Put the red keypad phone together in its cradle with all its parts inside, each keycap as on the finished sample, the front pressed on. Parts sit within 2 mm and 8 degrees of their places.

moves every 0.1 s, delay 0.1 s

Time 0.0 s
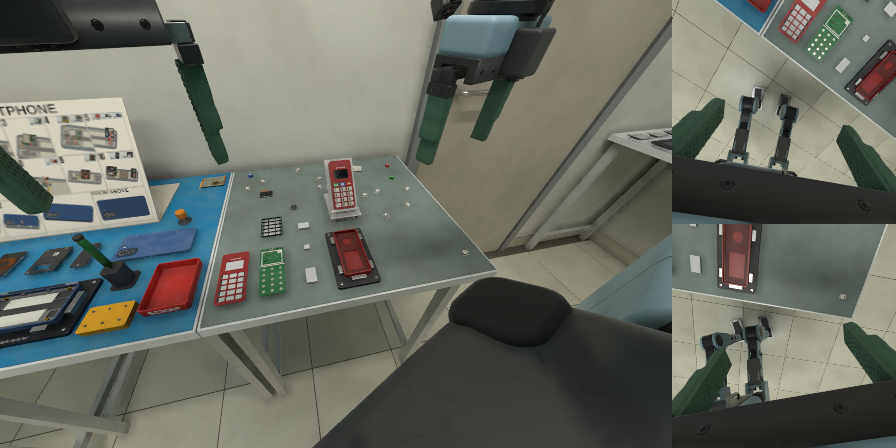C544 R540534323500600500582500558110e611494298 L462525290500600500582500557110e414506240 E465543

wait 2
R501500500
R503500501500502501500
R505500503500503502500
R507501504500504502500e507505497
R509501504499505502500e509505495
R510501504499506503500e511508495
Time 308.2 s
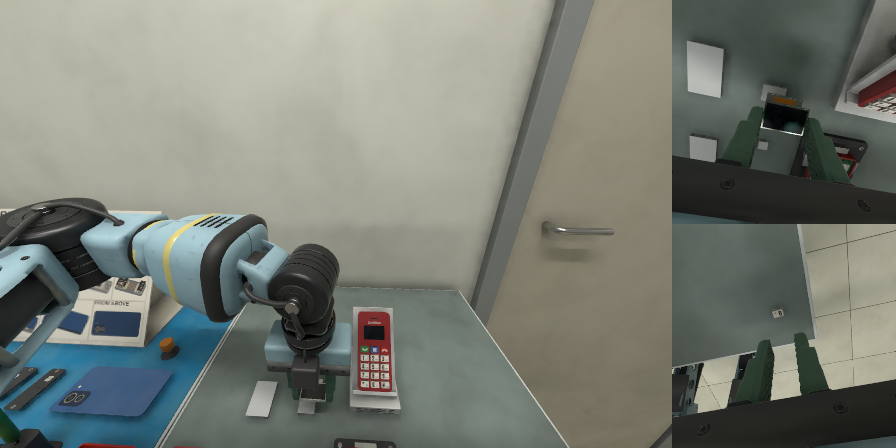C523 R577590261500600500600500496022e633534208 L493596306500600503600501494040e417533315 E522522

L527504467498500500500e535496504
L525505470
L521505475498500500500
L518506480
L513507486
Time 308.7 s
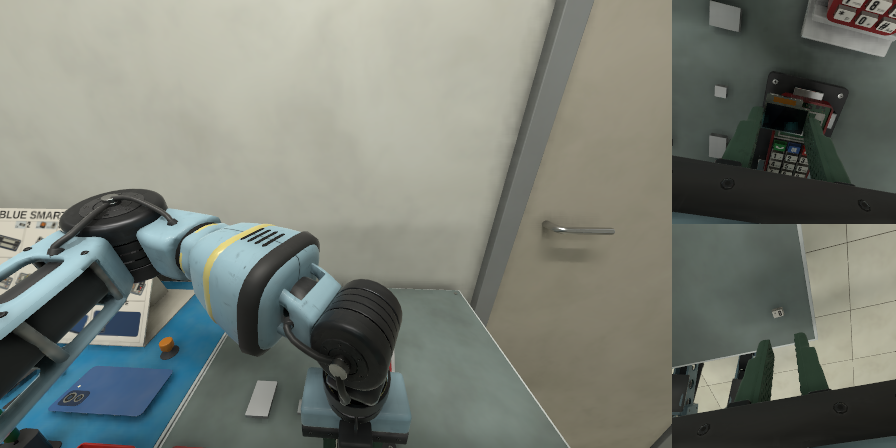C523 R576590261500600500600500496022e633534208 L507598289499600500600501494040e436531317 E522522

L508507491
L504504495
L502502498
L501500499500500499500
hold
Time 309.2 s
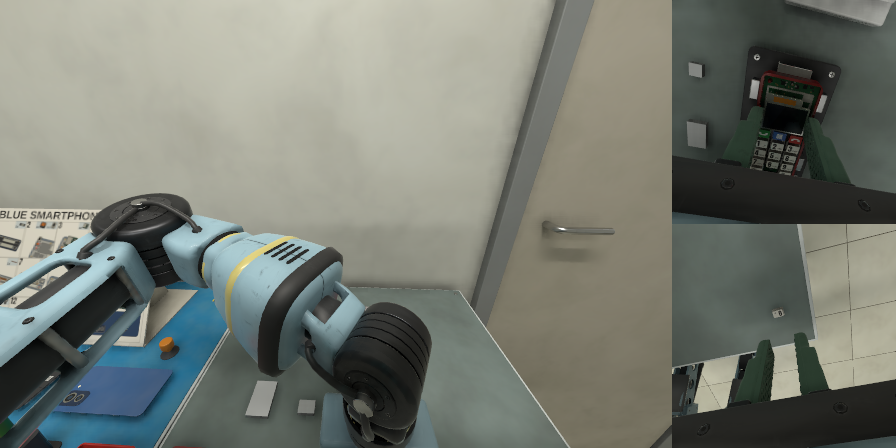C523 R577590261500600500600500496022e633534208 L511601285499600499600501495040e442533317 E522522

L500500500
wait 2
L500501500500499500500
L500502500
L500503501
L500504501
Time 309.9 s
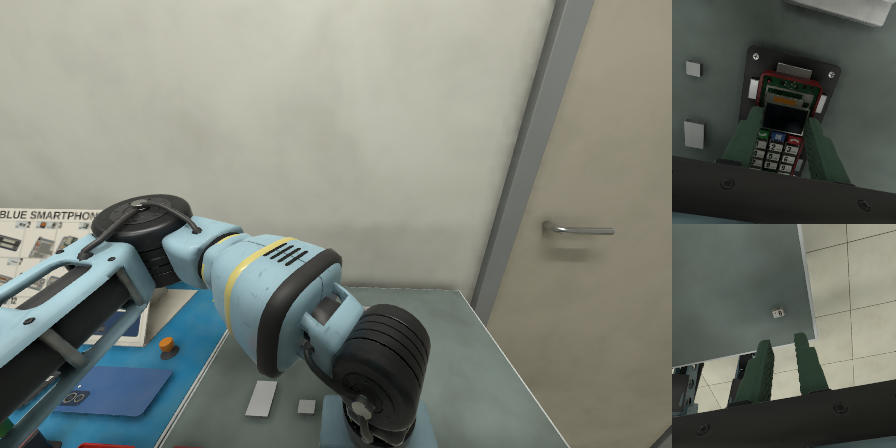C523 R577590261500600500600500496022e633534208 L511601284500600499600500495040e442533317 E522522

hold
L500501500
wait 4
L501501500
hold
hold
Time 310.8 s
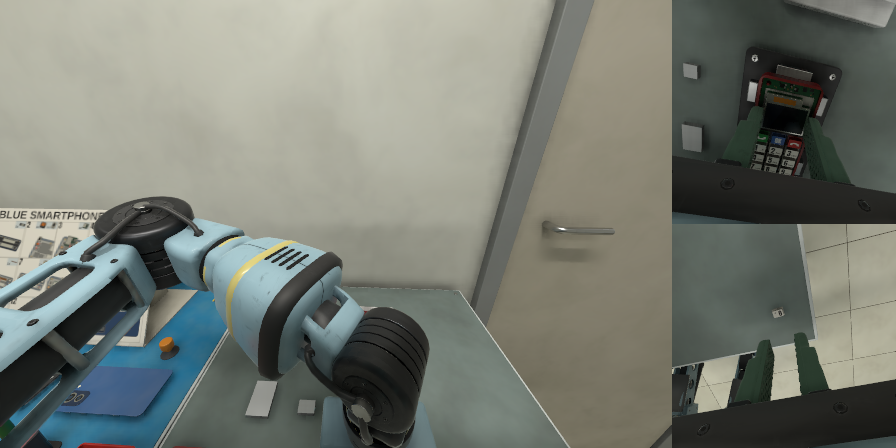C523 R577590261500600500600500496022e633534208 L511603285500600499600500495040e442534317 E522522

L500501500
L500501499
L500501499
L500500500
hold
hold
L500500500
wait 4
L499500500
hold
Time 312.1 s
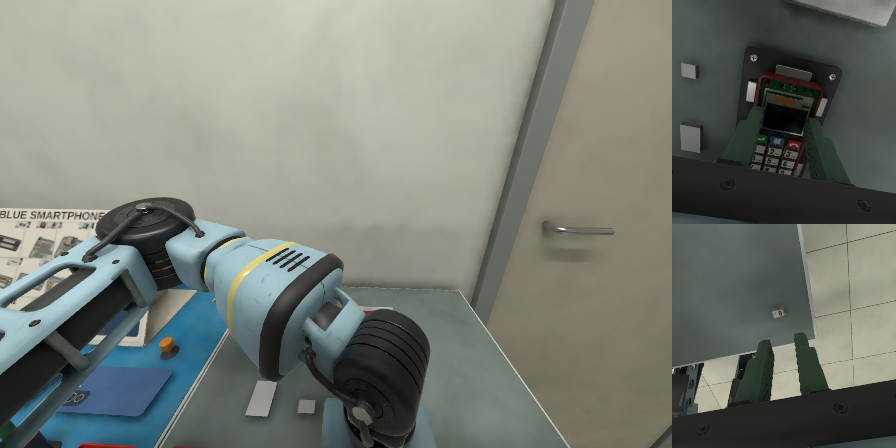C523 R577590261500600500600500496022e633534208 L511603285500600499600500495040e442534317 E522522

hold
L500501501
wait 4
L500501500
hold
hold
L500501500500500500506
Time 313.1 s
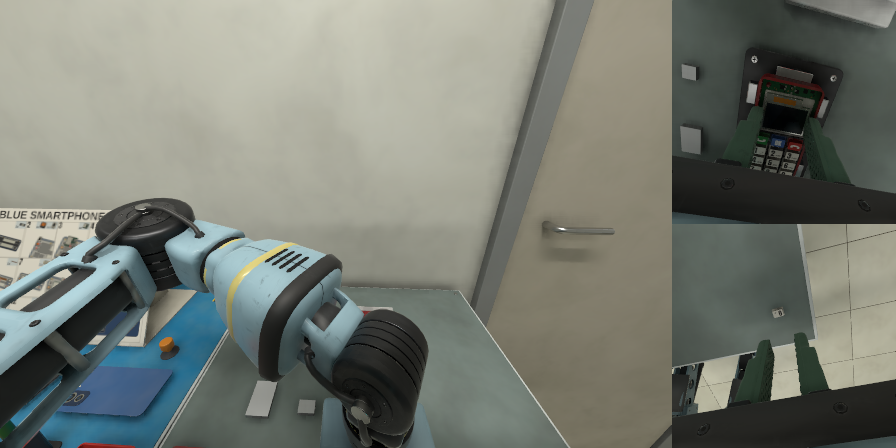C523 R577590261500600500600500496022e633534208 L511603285500600499600500495040e442534317 E522522

hold
hold
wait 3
L500499499
L499497499500500500504
L497494500
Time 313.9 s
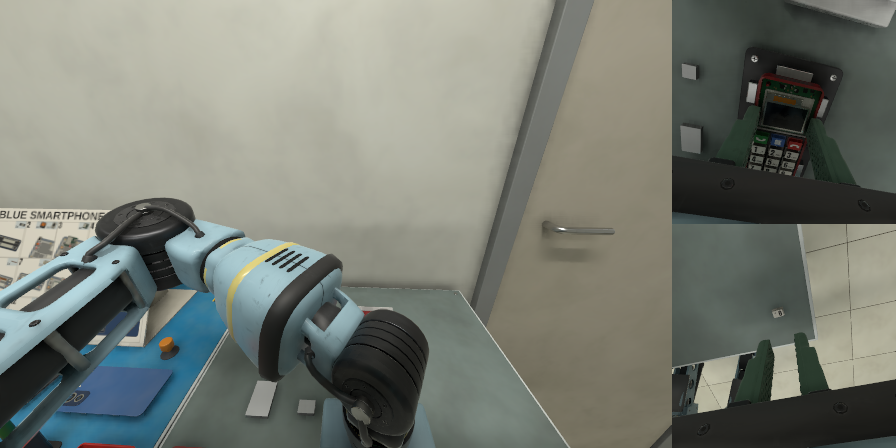C523 R577590261500600500600500496022e633534208 L511603285500600499600500495048e442534317 E522522

L494491502
L488489504
L480487506500500500506
L471487508
L466488510500500501505
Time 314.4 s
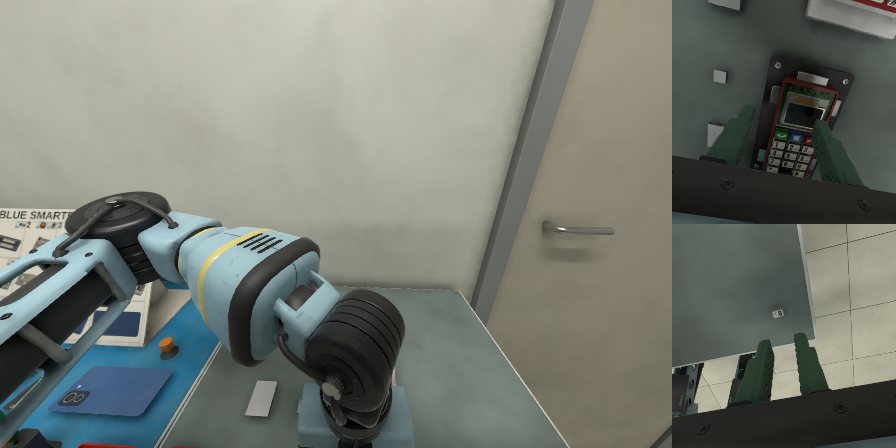C523 R576590261500600500600500496022e633534208 L504597287500600499600500495056e435532317 E522522

L463491511e458496494
L463493512501500500503e455498491
L461496513e454504489
L459498513500500501503e452506486
L460500513
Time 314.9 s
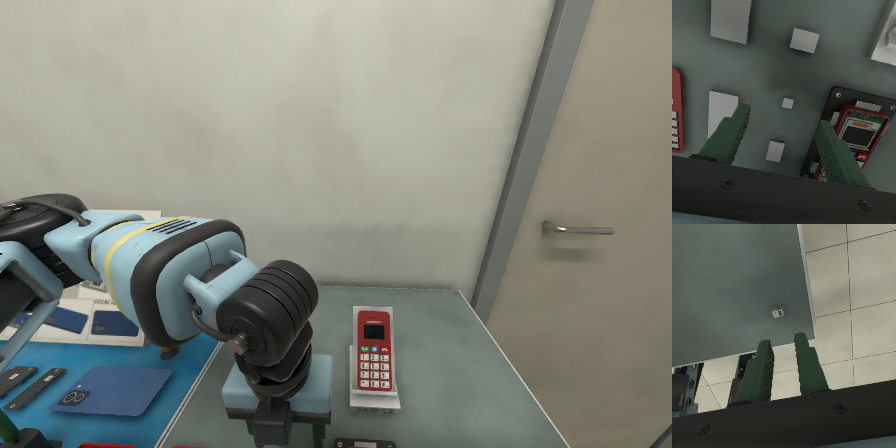C523 R577590261500600500600500496022e633534208 L483594293500600500600500495067e412532313 E522522

L461503511
L461501512500500500500
L463501511500500500504
L468500509e467508478
L473500507e474505480
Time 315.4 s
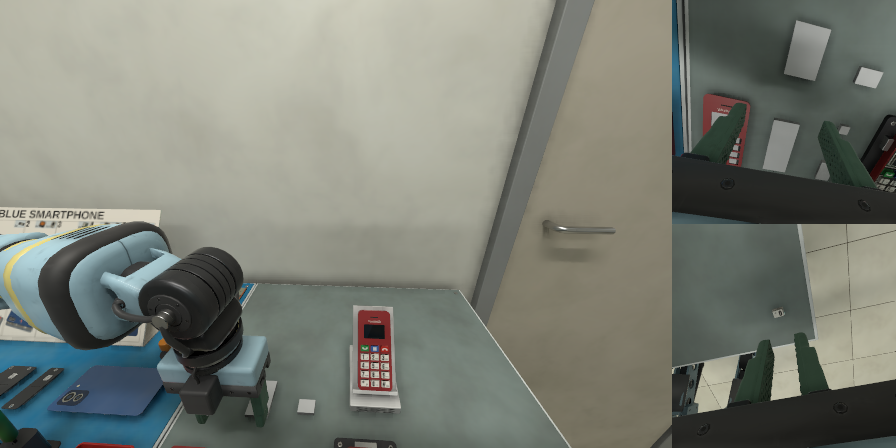C523 R577590261500600500600500496022e633534208 L463594299500600500600500495071e387538302 E522522

L481500506
L487500504
L494499502
L498500501500500501504
hold
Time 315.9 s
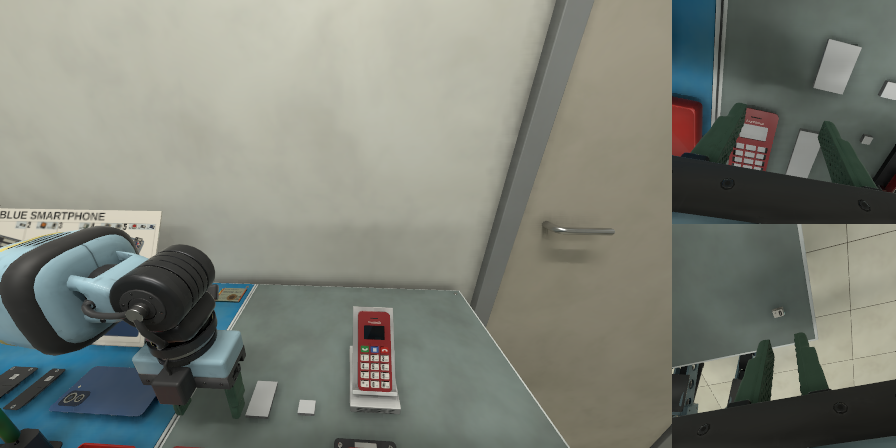C523 R577590261500600500600500496022e633534208 L455594301500600500600500495071e378541295 E522522

L500500500500500500500
L500500500500500500497
hold
hold
R500503501
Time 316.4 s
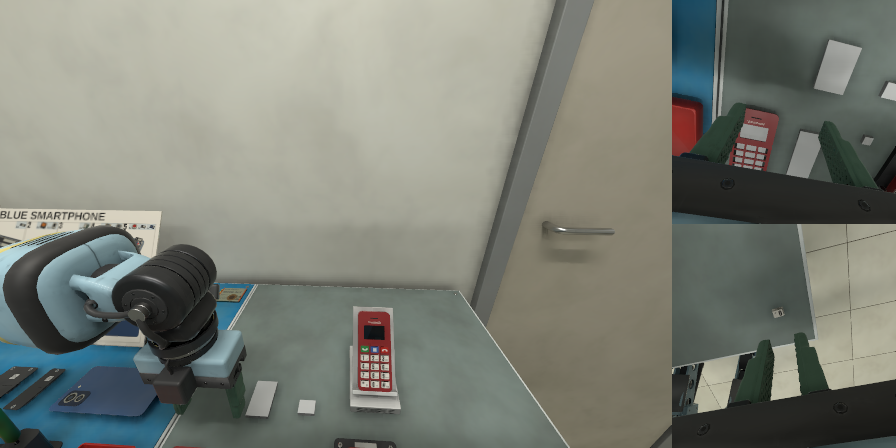C523 R577590261500600500600500496022e633534208 L455594301499600500600501495072e379541295 E522522

R499506501500499500500
R499511501
R498515502500498500500
R497520503500497500500
R497522504500497500500
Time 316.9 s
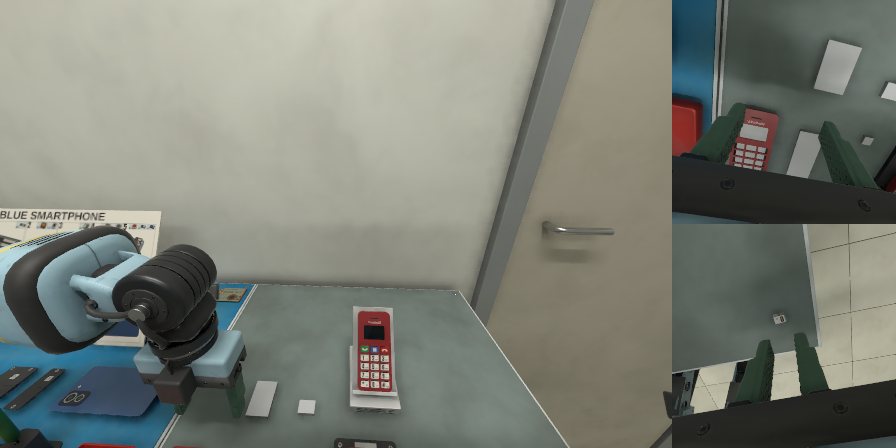C523 R576596262500600500600500498022e633536210 L455594301499600500600501495072e379541295 E522522

R499521504500498500500
R500518504501498500500
R499512503
R498507502
R499503501
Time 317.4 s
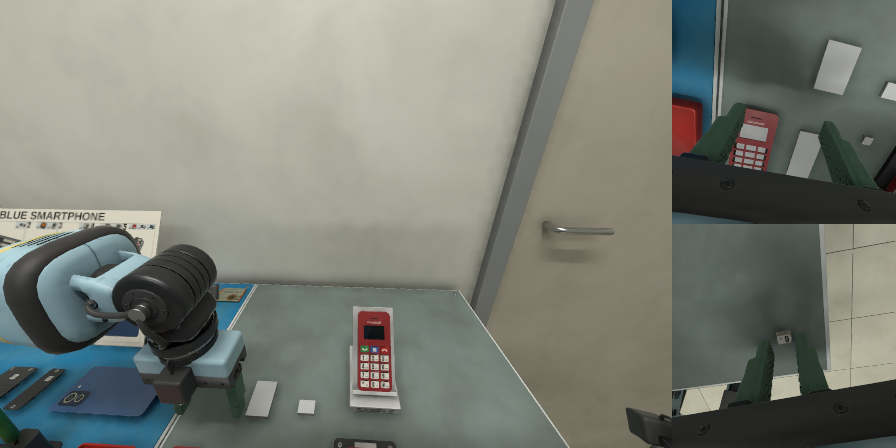C523 R575605264500600500600500502022e633540213 L455594301499600500600501495072e379541295 E522522

hold
hold
hold
R501502500
R501503500
R501504499
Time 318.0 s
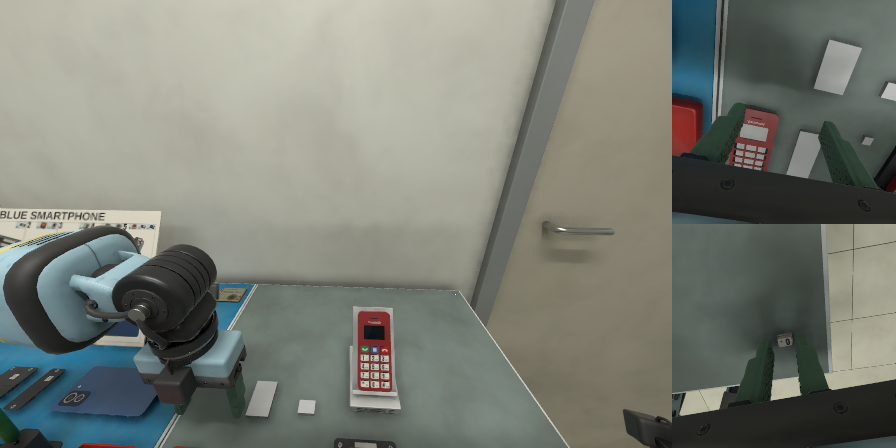C523 R575606264500600500600500502022e633541213 L455594301499600500600501495072e379541295 E522522

R501505499
R501505500
hold
R500501500
hold
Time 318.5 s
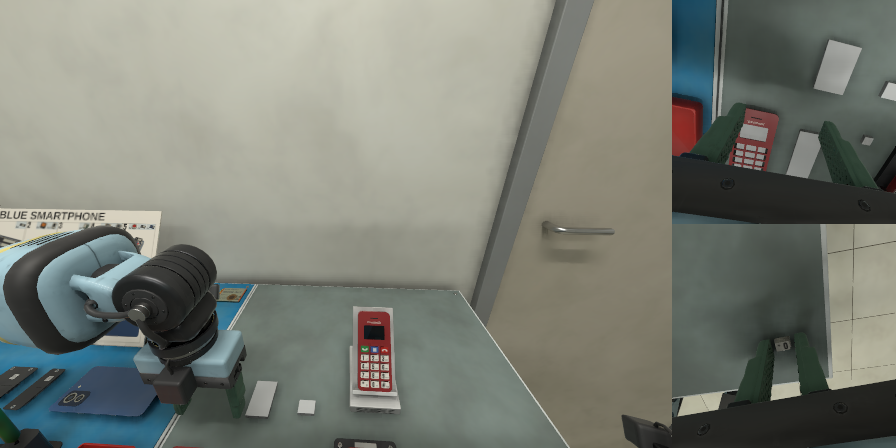C523 R576608263500600500600500502022e633542213 L455594301499600500600501495072e379541295 E522522

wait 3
R501501500500500500497
hold
R500500500500500500497
R500500500500500500497
R500500500500500500497
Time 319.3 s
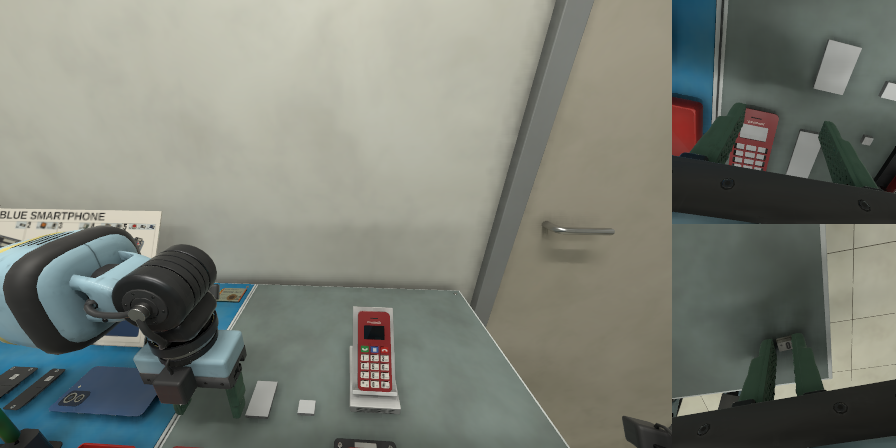C523 R576608263500600500600500502016e633542213 L455594301499600500600501495072e379541295 E522522

R500500500500500500497
R500500500500500500497
hold
R500500500500500500497
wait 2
R500498500500500500497
R500496500500499500500
R498494500500497500500e498493502
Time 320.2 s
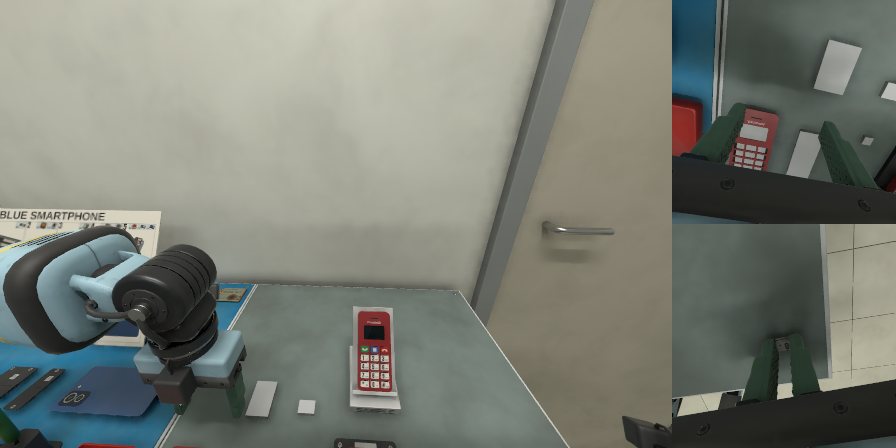C523 R576608263500600500600500502013e633542213 L455594301499600500600501495072e379541295 E522522

R495492499500495500500
R492490500500491500500
R490489501500488500500
R488489501500485500500
R487491501500483500500
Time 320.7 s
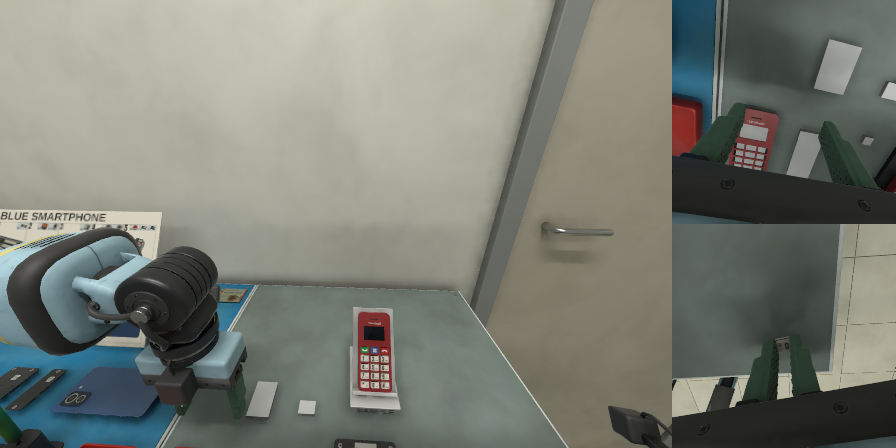C523 R573604264500600500599500515013e632540215 L455595301499600500600501495072e379541295 E522522

R487492501499482500500
R487493501500482500500
R487496501500482500500
R487498500500482500500e494495511
R487499500500482500500
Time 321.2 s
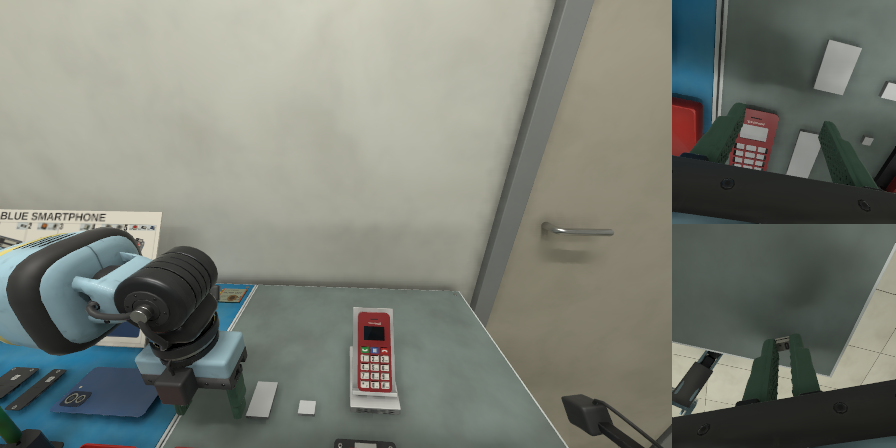C523 R566600264500600500589499546013e629538221 L455595301499600500600501495072e379541295 E522522

R487498500500482500500
R488498501500483500500
R488500501500482500500
R488500501500482500500
R488500500500482500500
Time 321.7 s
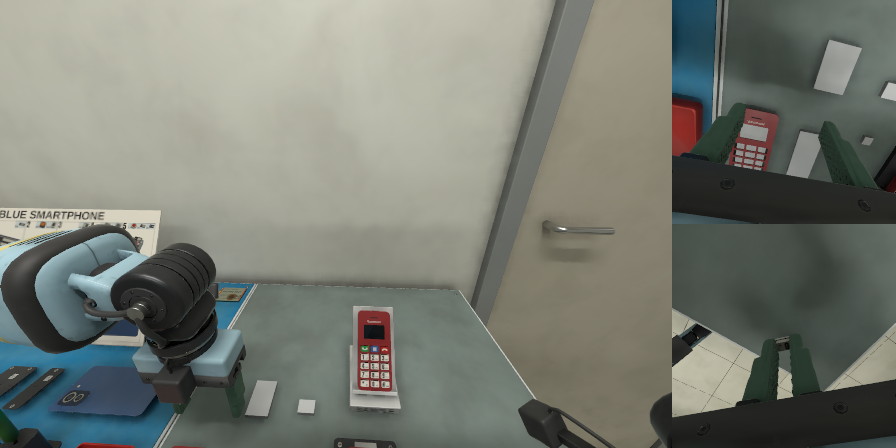C523 R559598264501600500568499573013e626535227 L455594301499600500600501495072e379541295 E522522

R488500500500482500500e493497511
R488500500500482500500e494497510
R488500501500483501500e493498510
R487500501500483501500
R487500501500482500500
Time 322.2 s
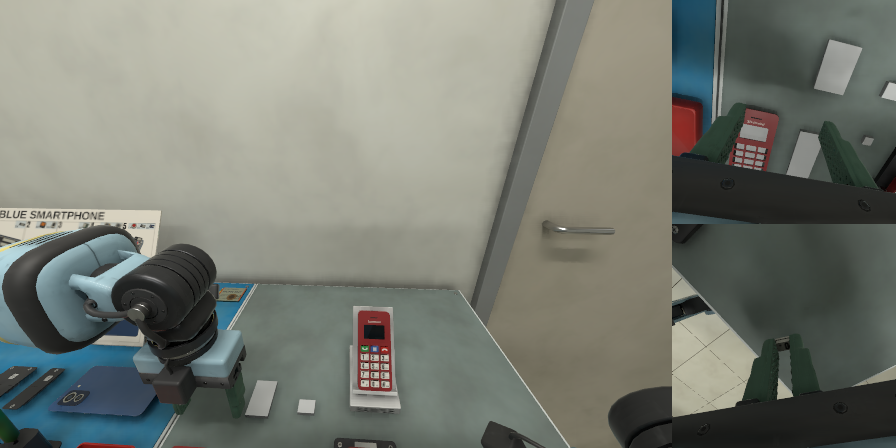C523 R552599264500600500540500592013e622535233 L455594301499600500600501495072e379541295 E522522

R487501501500482500500
R488500501500482500500
R488500501500482500500
R488500501500483500500
R488500501500483500500
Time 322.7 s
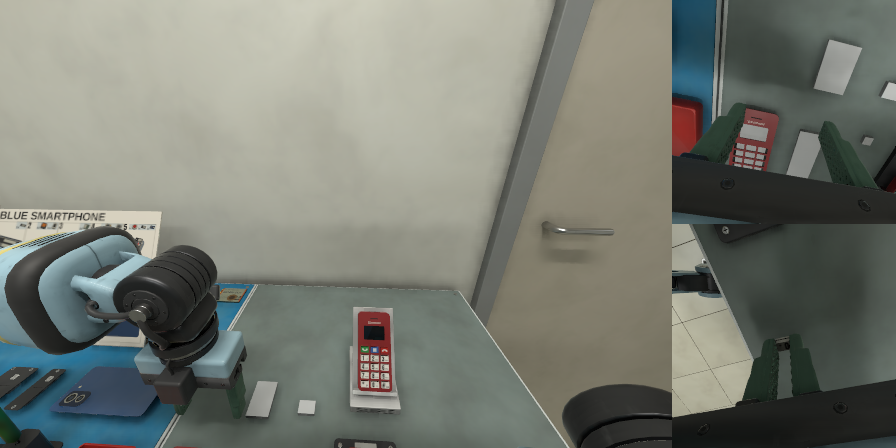C523 R545599265500600500507500600013e618536240 L455594301499600500600501495072e379541295 E522522

R488499500500482500500
R488499500500482500500e490497510
R487499500500482500500
R487499500500482500500
R487500500500482500500
